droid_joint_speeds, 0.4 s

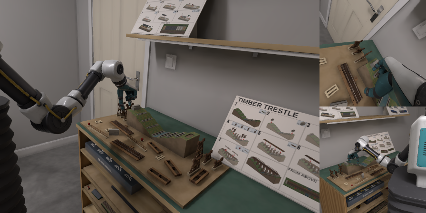R joints 28 11 97 6 -86 -4, 561 -317 142, 2 -13 -99, 100 2 2, 39, tips 15 10 125, 15 84 126, 6 44 74, -10 40 66, -22 39 59. Torso joints 410. Base. Camera -244 -770 462, 90 30 -32, 35 -93 9

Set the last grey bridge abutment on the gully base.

[-0.15, -0.17, 0.10, -0.51, -0.06, 0.61, 0.59, 0.000, 0.000, 0.000, 0.000, 0.000, 0.000, 0.000, 0.000, 0.000, 0.000, 0.000, 0.000, 0.000, 0.000, 0.000, 0.000, 0.000, 0.000, 0.000]
